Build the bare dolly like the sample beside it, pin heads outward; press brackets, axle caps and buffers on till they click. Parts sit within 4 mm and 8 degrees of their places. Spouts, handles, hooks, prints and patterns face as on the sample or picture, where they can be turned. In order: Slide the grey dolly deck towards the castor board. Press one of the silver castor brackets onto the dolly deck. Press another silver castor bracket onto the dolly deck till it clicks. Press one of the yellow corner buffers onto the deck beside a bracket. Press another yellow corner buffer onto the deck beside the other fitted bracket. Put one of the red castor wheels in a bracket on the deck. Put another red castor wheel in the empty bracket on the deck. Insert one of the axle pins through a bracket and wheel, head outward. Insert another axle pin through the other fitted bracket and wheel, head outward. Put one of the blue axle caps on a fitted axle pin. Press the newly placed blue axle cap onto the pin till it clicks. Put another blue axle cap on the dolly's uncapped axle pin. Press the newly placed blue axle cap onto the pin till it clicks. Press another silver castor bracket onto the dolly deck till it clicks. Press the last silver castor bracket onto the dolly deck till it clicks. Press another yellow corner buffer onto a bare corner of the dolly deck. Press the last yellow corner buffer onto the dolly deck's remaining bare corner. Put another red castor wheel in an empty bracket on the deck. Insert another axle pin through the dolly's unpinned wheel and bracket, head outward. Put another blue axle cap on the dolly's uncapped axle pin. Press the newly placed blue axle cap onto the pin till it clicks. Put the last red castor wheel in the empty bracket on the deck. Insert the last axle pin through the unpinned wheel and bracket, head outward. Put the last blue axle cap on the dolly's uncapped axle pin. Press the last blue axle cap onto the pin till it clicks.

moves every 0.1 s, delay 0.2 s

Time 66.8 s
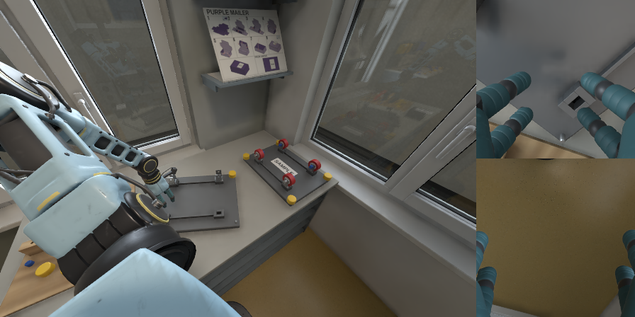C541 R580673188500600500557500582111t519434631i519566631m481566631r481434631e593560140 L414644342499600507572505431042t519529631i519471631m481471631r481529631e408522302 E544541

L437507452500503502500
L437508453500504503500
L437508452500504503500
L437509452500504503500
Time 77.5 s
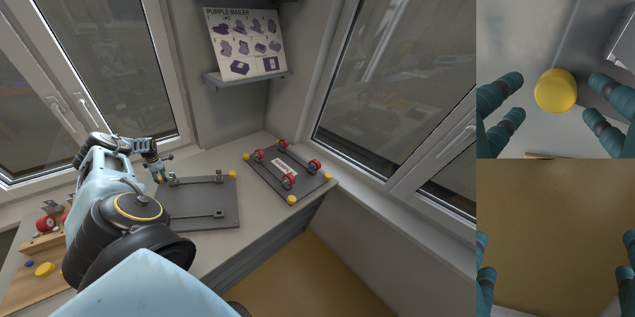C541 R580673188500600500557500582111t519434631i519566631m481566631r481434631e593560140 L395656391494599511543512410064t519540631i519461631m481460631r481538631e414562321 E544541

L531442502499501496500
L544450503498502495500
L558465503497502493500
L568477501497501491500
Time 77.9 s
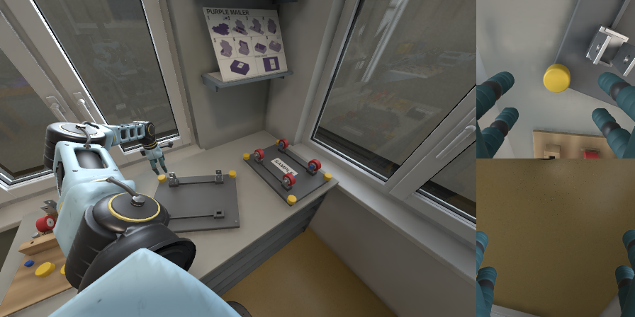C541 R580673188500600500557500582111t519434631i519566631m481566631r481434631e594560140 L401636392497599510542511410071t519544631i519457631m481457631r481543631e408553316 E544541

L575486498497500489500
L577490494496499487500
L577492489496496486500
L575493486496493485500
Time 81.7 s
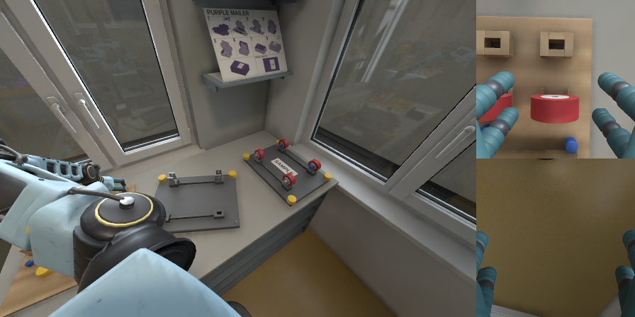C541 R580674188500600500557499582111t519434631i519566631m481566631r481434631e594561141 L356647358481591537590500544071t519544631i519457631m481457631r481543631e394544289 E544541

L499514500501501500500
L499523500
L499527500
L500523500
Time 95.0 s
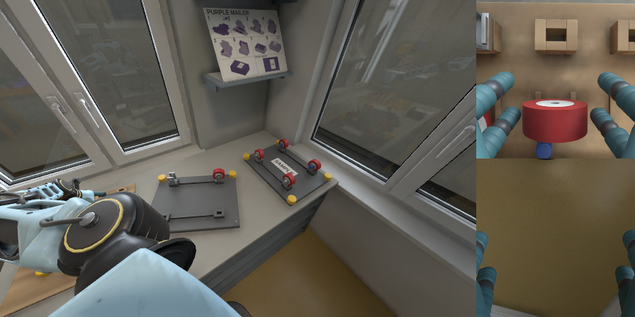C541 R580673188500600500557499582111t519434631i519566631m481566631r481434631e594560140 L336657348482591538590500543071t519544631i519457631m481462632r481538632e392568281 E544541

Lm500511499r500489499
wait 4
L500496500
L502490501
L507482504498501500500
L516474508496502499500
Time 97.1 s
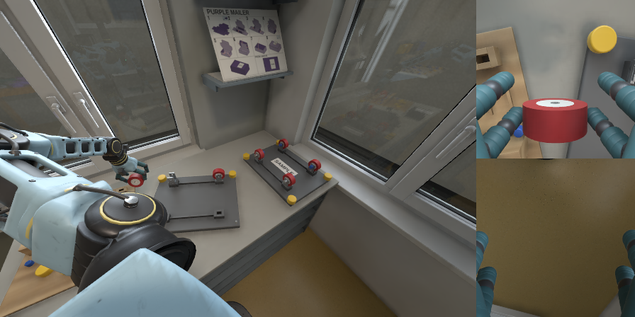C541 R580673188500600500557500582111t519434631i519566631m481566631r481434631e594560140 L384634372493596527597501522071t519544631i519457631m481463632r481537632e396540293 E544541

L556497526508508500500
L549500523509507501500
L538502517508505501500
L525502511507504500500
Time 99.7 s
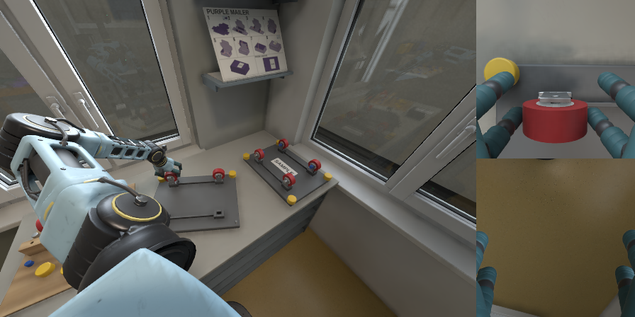C541 R580673188500600500557500582111t519434631i519566631m481566631r481434631e594560140 L413646387497592540600500509071t519544631i519457631m481463632r481537632e403545308 E544541

hold
L500499499m500505500r500495500
L500500499m500501500r500501500
L500499499t500502500i500498500m500498500r500502500
L500498499t500505500i500495500m500496500r500504500
L500494499t500502500i500497500m500496500
L501488500m500496500r500504500
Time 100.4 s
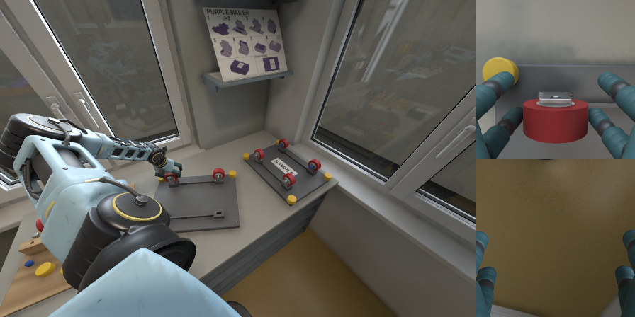C541 R580673188500600500557500582111t519434631i519566631m481566631r481434631e593560140 L413646387496592540600500509073t519545631i519456631m481462632r481539632e403545308 E544541

L504478503500499500500m500494500r500506500
L508470508500498500500m500495499r500505499
L518465518500496500500m500496499r500504499
L528464528500494500500
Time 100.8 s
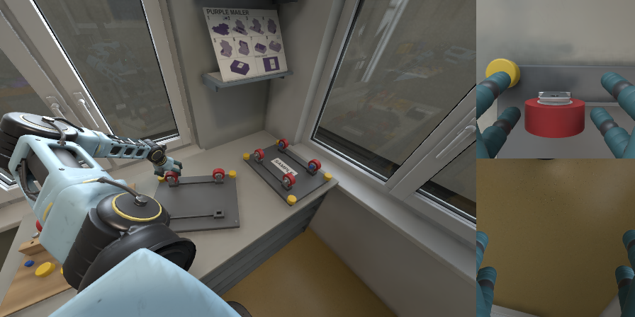C541 R580673188500600500557500582111t519434631i519566631m481566631r481434631e594560140 L413643387496592540600500509077t519547631i519454631m481457632r481543632e403544307 E544541

L538466538500492500500
L543470544500491500500
L547473548500490500500
L548476549501489500500
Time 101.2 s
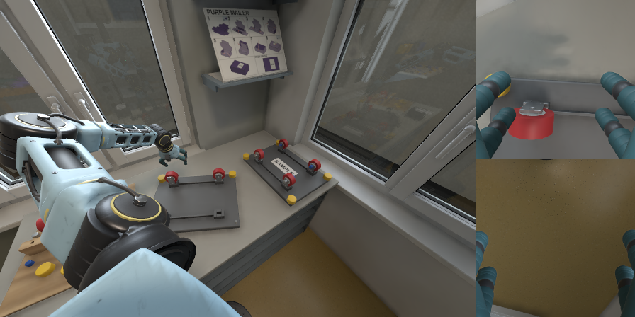C541 R580673188500600500557500582111t519434631i519566631m481566631r481434631e594560140 L424629398493592539599500517077t519546631i519454631m481454631r481547631e406548313 E544541

L547481547501490500500
L543487542501491500500
L533493531501493501500
L522496521502495501500e532511518
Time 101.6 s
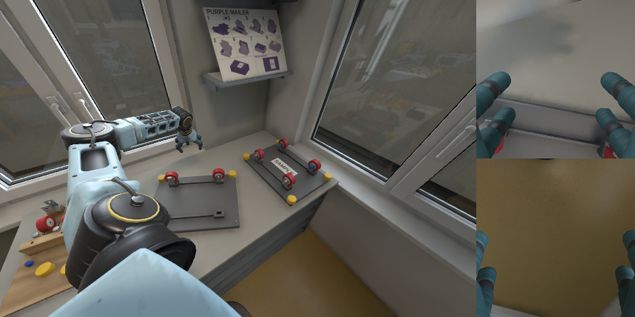C541 R580673188500600500557500582111t519434631i519566631m481566631r481434631e593560140 L438622413489592537596500528077t519546631i519454631m481453631r481547631e416558323 E544541

L511498510
L504498504
hold
hold
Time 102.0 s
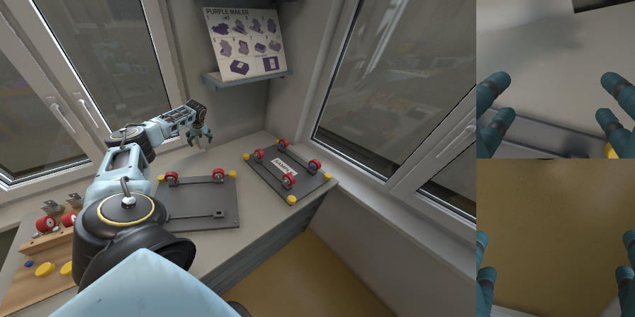C541 R580673188500600500557500582111t519434631i519566631m481566631r481434631e593560140 L447620422486592537594500535077t519546631i519454631m481453631r481547631e428564330 E544541

L500499500500500500500
L500499499
hold
hold
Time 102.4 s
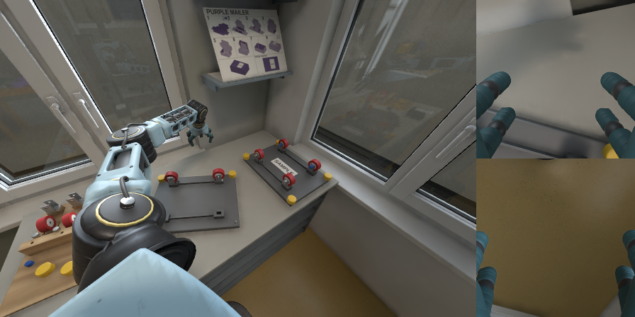C541 R580673188500600500557500582111t519434631i519566631m481566631r481434631e593560140 L448620423486592537594500535077t519546631i519454631m481453631r481547631e429564330 E544541

Le501505500
Le502510500
Le503515499
Le504517499
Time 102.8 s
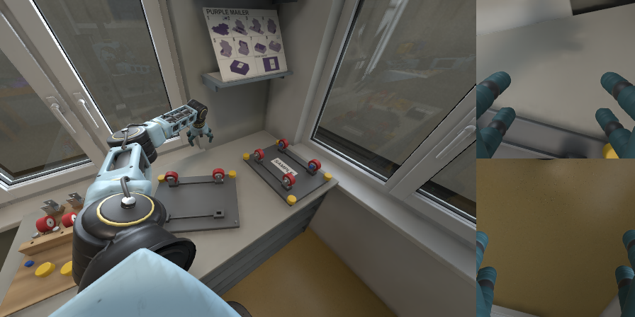C541 R580673188500600500557500582111t519434631i519566631m481566631r481434631e593560140 L448620423486592537594500535077t519546631i519454631m481453631r481547631e428564330 E544541

Le505518499
Le507520499
Le508521498
Le511522498
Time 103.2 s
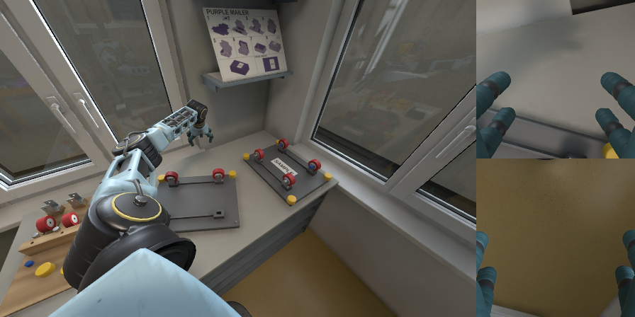C541 R580673188500600500557500582111t519434631i519566631m481566631r481434631e593560140 L448620423486592537594500535077t519546631i519454631m481453631r481547631e430570330 E544541

Le514523498
Le516522498
hold
hold
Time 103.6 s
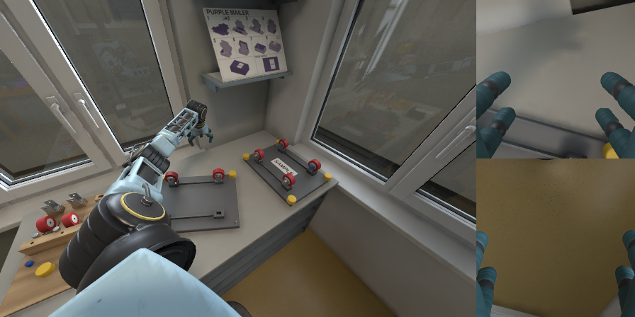C541 R580673188500600500557500582111t519434631i519566631m481566631r481434631e593561140 L448620423487592537594500534077t519546631i519454631m481453631r481547631e433578329 E544541

hold
hold
B502500499
B511500494
L500499500 B524499486
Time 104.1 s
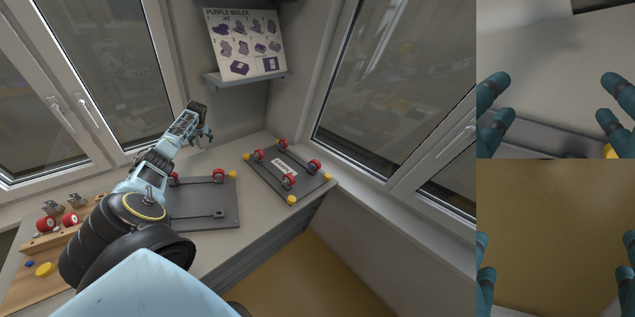C541 R580674188500600500557500582111t519434631i519566631m481566631r481434631e593561140 L448621423486592537594500535077t519546631i519454631m481453631r481547631e436581329 E544541

B537499479
B547498474
B553498471
L501500500 B553498470
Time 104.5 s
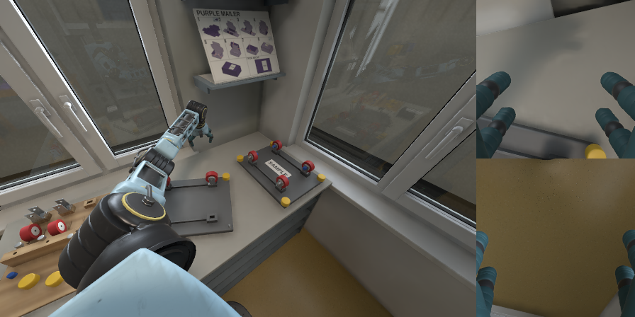C541 R580673189501600501557499582111t519434631i519566631m481566631r481434631e595561141 L448620423486592538594500535077t519546631i519454631m481453631r481547631e437581330 E544541

B549498472
B541498477
B529499484
B515500491
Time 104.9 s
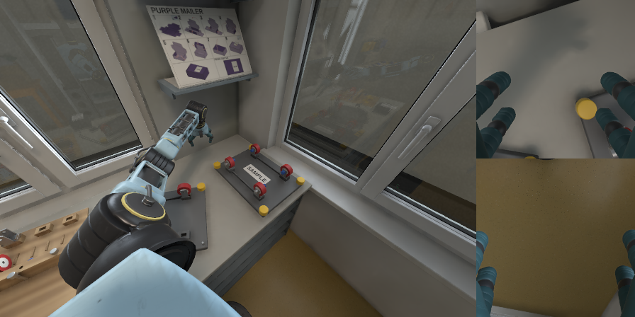C541 R580674188500600500557500582111t519434631i519566631m481566631r481434631e593560139 L447621422486592537594500535077t519546631i519454631m481453631r481547631e435581328 E544541

hold
hold
hold
hold
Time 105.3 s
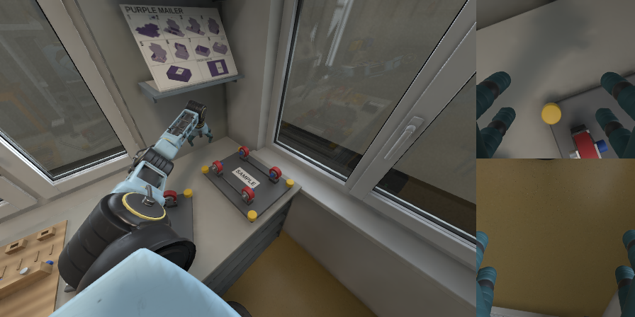C541 R579673188500600500557500582111t519434631i519566631m481566631r481434631e592560139 L447620422486592537594500535077t519546631i519454631m481453631r481547631e434581328 E544541

hold
hold
hold
hold
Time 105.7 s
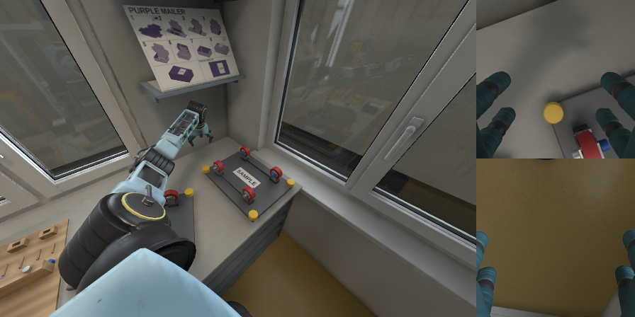C541 R580674188500600500557500582111t519434631i519566631m481566631r481434631e593561140 L448621423486592537594500535077t519546631i519454631m481453631r481547631e436581329 E544541

R500503499 L500502499
R500509500e500509500 L500509499e501509500
R500518500e501518501 L500518499e501518500
R500527500e502526502 L500526499e501525500
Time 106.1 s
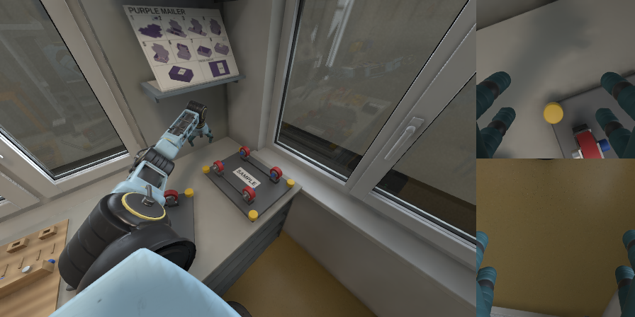C541 R580674188500600500557500582111t519434631i519566631m481566631r481434631e594561141 L448621423486592537594500535077t519546631i519454631m481453631r481547631e436582329 E544541

R500529499e502528503 L500528499e501526500
R500528499e501527502 L500527499e500525500
R500524499e500524500 L500524499e500525500
R499523499e500524500 L499522499e500524500
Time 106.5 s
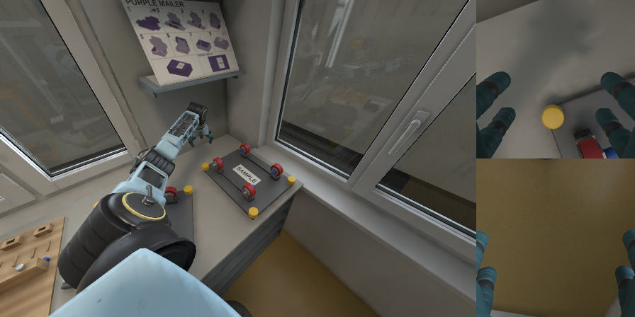C541 R580675188500600500557500582111t519434631i519566631m481566631r481434631e594562141 L448622423486592537594500535077t519546631i519454631m481453631r481547631e436582329 E544541

R499521499e499522499 L499520499e500523501
R500516499e497518496 L500515499e500520501
L500507499
hold
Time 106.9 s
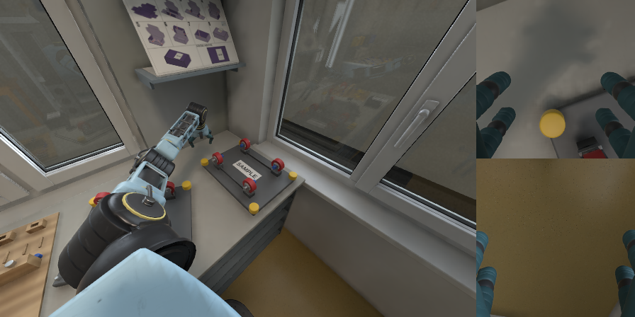C541 R580675188500600500557500582111t519434631i519566631m481566631r481434631e594562141 L448622423486592537594500535077t519546631i519454631m481453631r481547631e436582329 E544541

hold
hold
hold
hold
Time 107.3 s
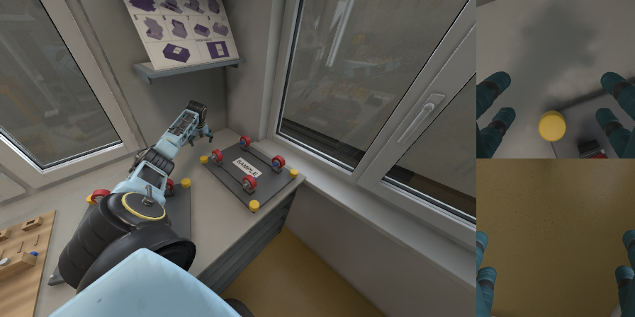C541 R580674188500600500557500582111t519434631i519566631m481566631r481434631e593561140 L448621423486592537594500535077t519546631i519454631m481453631r481547631e436581329 E544541

Le507507500
L500499499e515514499
Le522518499
Le525517499
Le528516499
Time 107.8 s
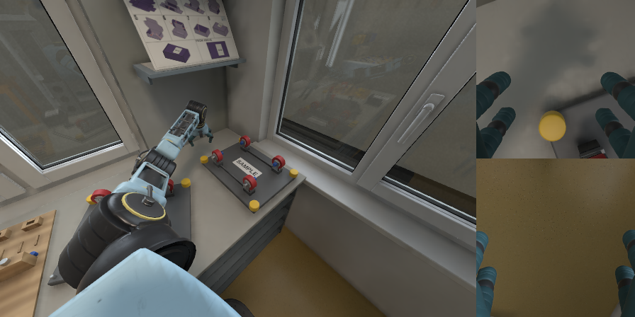C541 R580674188500600500557500582111t519434631i519566631m481566631r481434631e593561140 L448620423486592537594500535077t519546631i519454631m481453631r481547631e438583329 E544541

L497499496t500490500i500510500m500510500r500489500e522515497
L493497491502500501500t500488500i500512500m500511500r500488500e508516493
L484495481504500502500t500489500i500511500m500511500r500488500
L472493468506500503500t500488500i500512500m500511500r500488500
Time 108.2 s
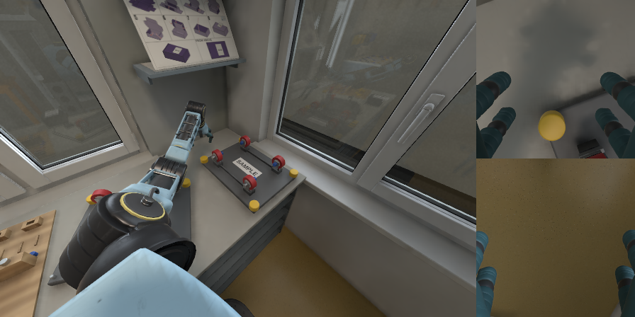C541 R580674188500600500557500582111t519434631i519566631m481566631r481434631e593561140 L447620423487592537594500534073t519544631i519455631m481455631r481545631e446589328 E544541

L462492455508499503500t500488500i500512500m500512500r500488500
L454491447509499504500t500489500i500512500m500512500r500488500
L450493442510499504500t500494500i500506500m500506500r500495500
L448494441510500505500t500499500
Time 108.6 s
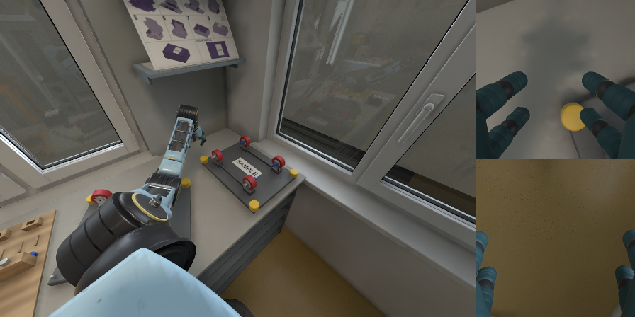C541 R580674188500600500557500582111t519434631i519566631m481566631r481434631e593561140 L439618413485589544594499534042t519528631i519470631m481469631r481530631e440599319 E544541

L448496440510500505500t500495498i500507498m500507498r500494498e479528437
L447496439510499505500t500499500i500502500m500503500r500498500e485523435
L447497439510499505500i500501500m500502500e491519433
L447497439510499505500e497514433
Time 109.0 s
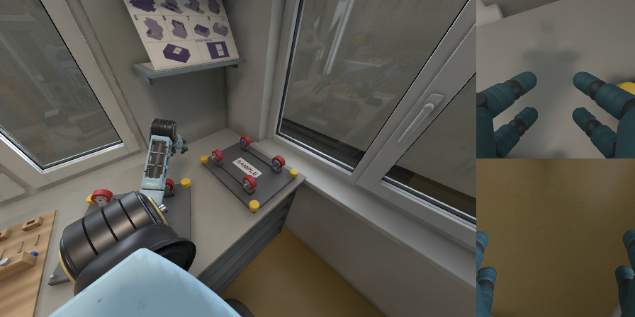C541 R580674188500600500557500582111t519434631i519566631m481566631r481434631e594561140 L422616393481581555594499534029t519522631i519477631m481476631r481523631e431611298 E544541

L447498439510499505500e502510434
L448497440510499505500e507506435
L448498440510500505500e511502438
L448498440511500505500e513498442
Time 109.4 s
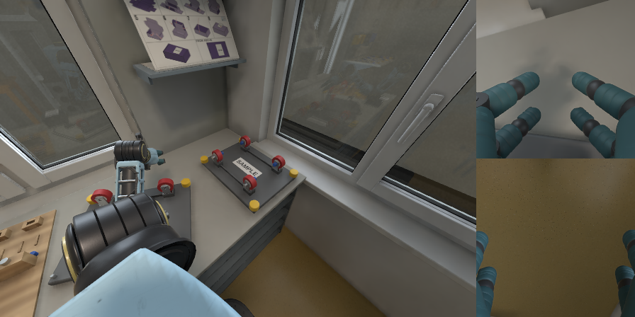C541 R580674188500600500557500582111t519434631i519566631m481566631r481434631e594561141 L403615372476572565594499535027t519522631i519478631m481478631r481522631e429617274 E544541

L448499440511499504500e515495446
L448500441511499504500
L448503441511499504500
L447506441511499505500
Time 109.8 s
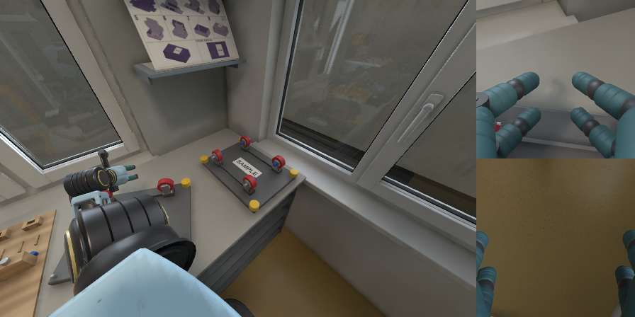C541 R580674189500600500557500582111t519434631i519566631m481566631r481434631e594561141 L384614351473562574594500535027t519522631i519478631m481478631r481522631e433617253 E544541

L447508440511499505500e511492474
L447508440511499505500e508495485
L448509441511499504500e502496492
L449509442511499504500e494496497
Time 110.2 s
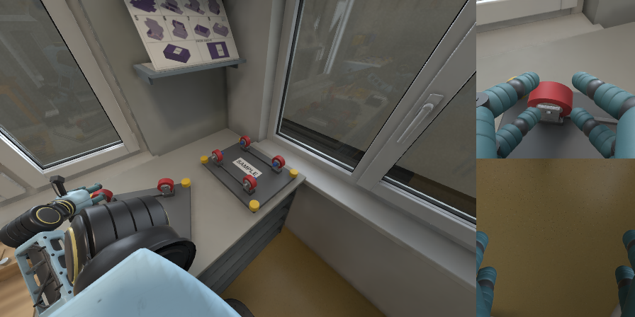C541 R580674189500600500557499582111t519434631i519566631m481566631r481434631e594561141 L366615330469550581594500535027t519522631i519478631m481478631r481522631e438614240 E544541

L449510443511500504500e486494498
L449510443510500505500e479491499
L451510444510499505500
L453511448509499504500
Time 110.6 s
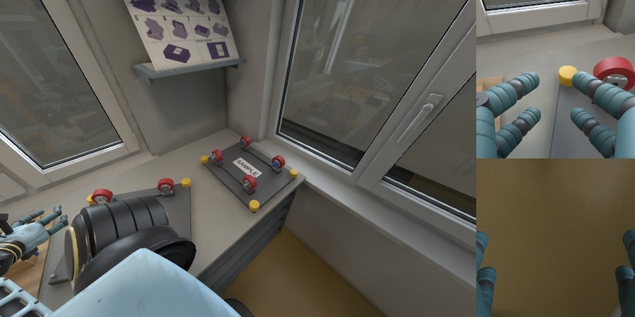C541 R580674189500600500557499582111t519434631i519566631m481566631r481434631e594561141 L347618309467536587594499535027t519522631i519478631m481478631r481522631e436612238 E544541

L460511456508499503500
L471510469506500502500
L483507482
L493504494501500501500
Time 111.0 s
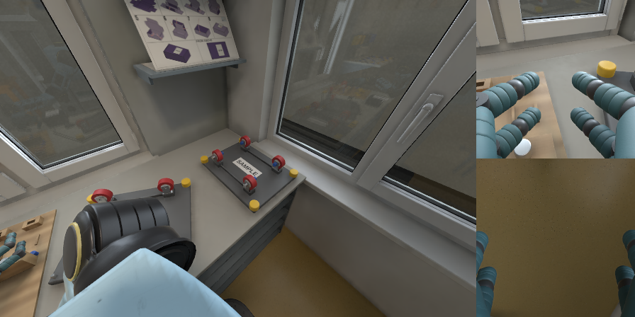C541 R580674189500600500557499582111t519434631i519566631m481566631r481434631e594561141 L330621290465524591593500536027t519522631i519478631m481478631r481522631e426607239 E544541

L498502499
hold
hold
hold
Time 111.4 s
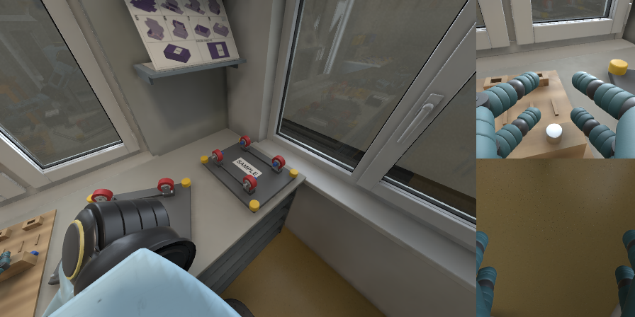C541 R580674189500600500557499582111t519434631i519566631m481566631r481434631e594561141 L326623285465520592593500536027t519522631i519478631m481478631r481522631e421605241 E544541

hold
hold
L501501502
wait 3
L500504501
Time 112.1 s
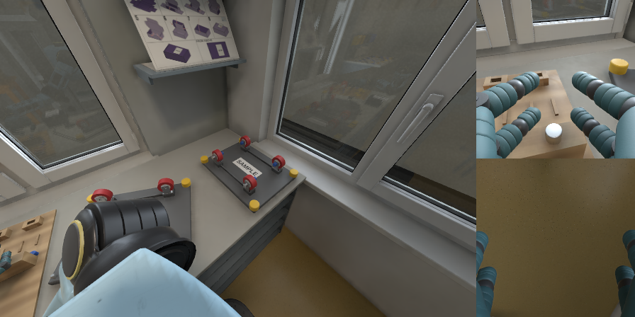C541 R580674189500600500557499582111t519434631i519566631m481566631r481434631e594561141 L326623285465520591593500536027t519522631i519478631m481478631r481522631e421605241 E544541

L499509501
L499514501499499500500
L499516500
L500514500
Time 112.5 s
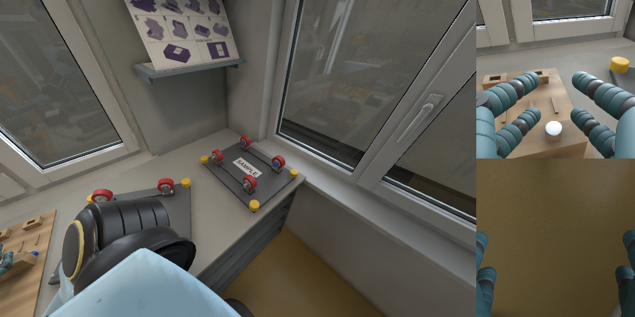C541 R580674189500600500557499582111t519434631i519566631m481566631r481434631e594561141 L326626285465520591593500536027t519522631i519478631m481478631r481522631e421605242 E544541

L500510500
hold
hold
hold
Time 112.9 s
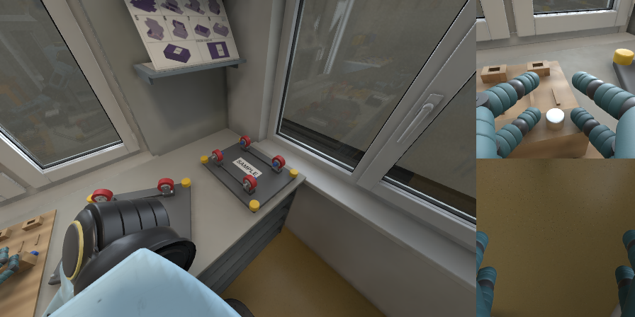C541 R580674189500600500557499582111t519434631i519566631m481566631r481434631e594561141 L326630285464521591593500537027t519522631i519478631m481478631r481522631e420605243 E544541

Lm500506500r500494500
Lm500511497r500489497
Lm500511497r500489497
Lm500511496r500489496
Lm500510496r500489496
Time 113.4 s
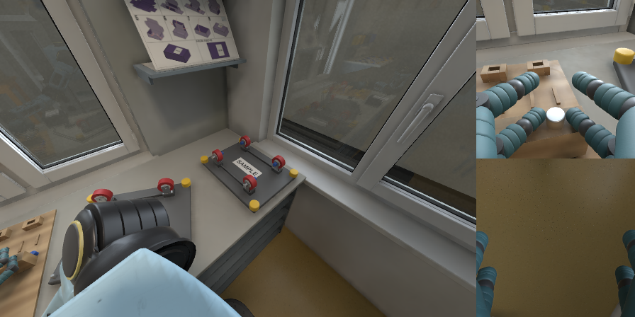C541 R580674189500600500557499582111t519434631i519566631m481566631r481434631e594561141 L326630285464521591593500537027t519522631i519478631m481484630r481516630e420605243 E544541

Lm500510496
Lr500490496
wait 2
L500495501
L500489501
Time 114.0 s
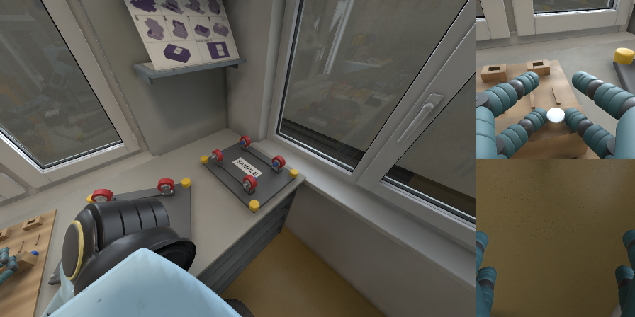C541 R580674189500600500557499582111t519434631i519566631m481566631r481434631e594561141 L326630285464521591593500537027t519522631i519478631m481485630r481515630e420605243 E544541

L500478500500501500500
L501468501
L503460505498499501500
L505458511495497502500
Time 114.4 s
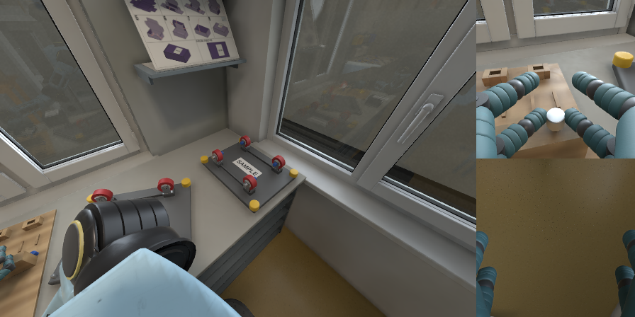C541 R580674189500600500557499582111t519434631i519566631m481566631r481434631e594561141 L325625285465521591593500536027t519522631i519478631m481485630r481515630e421605241 E544541

L510462525488493504500
L517469539481489505500
L524479555474486507500e518500484
L529487565469485509500e506499493
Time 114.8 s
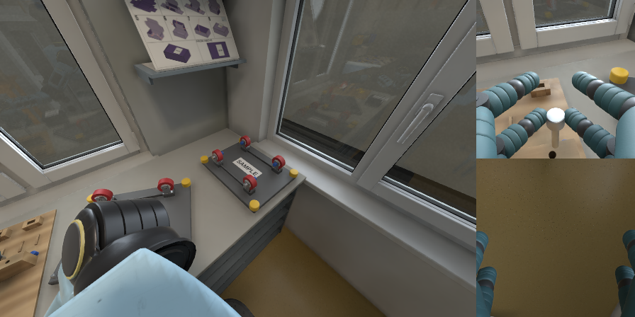C541 R580674189501600500557499582111t519434631i519566631m481566631r481434631e594561141 L327613289461527588592504539027t519522631i519478631m481485630r481515630e424605237 E544541

L531493572466484509500e489500511
L531497574464484508500e471500531
L529498573463484507500
L528500572462484505500
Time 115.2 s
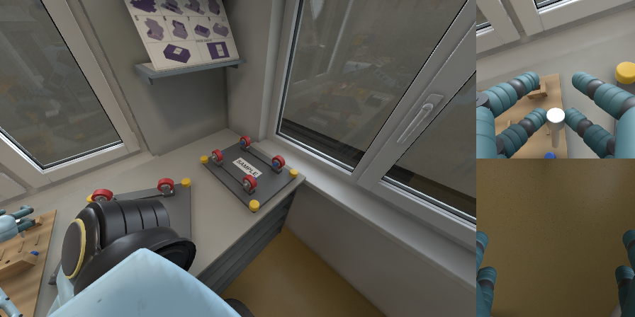C541 R580674189500600500557499582111t519434631i519566631m481566631r481434631e594561141 L336609309444551565583529548027t519521631i519478631m481485630r481515630e427605234 E544541

L527502572461484503500
L528504572461485500500e452467600
L528510571461486498500e468460608
L528516567463487496500e488457609
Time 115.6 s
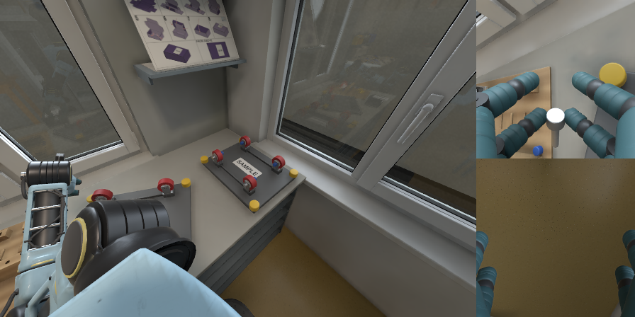C541 R580674189500600500557499582111t519434631i519566631m481566631r481434631e594561141 L346610335432569525571555543027t519521631i519478631m481485630r481515630e410602256 E544541

L526522560467489496500
L522526550473492495500
L514522534482494496500
L507516520490497497500
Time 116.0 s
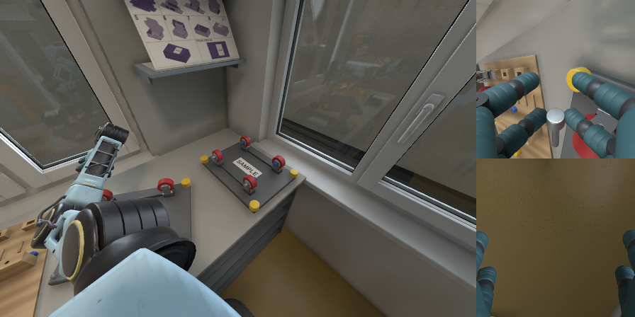C541 R580674188500600500557500582111t519434631i519566631m481566631r481434631e594561140 L356618359434571476567570523027t519521631i519478631m481485630r481515630e405584302 E544541

L503509509
L501505503500500498500
hold
hold
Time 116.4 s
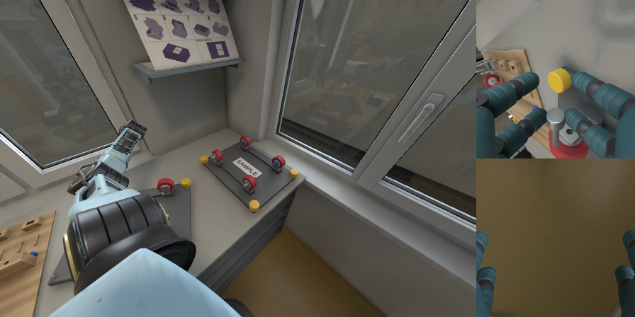C541 R580674188500600500557500582111t519434631i519566631m481566631r481434631e594561140 L359623366437568463568572517027t519521631i519478631m481485630r481515630e411579312 E544541

hold
hold
hold
L501499499
L501498498
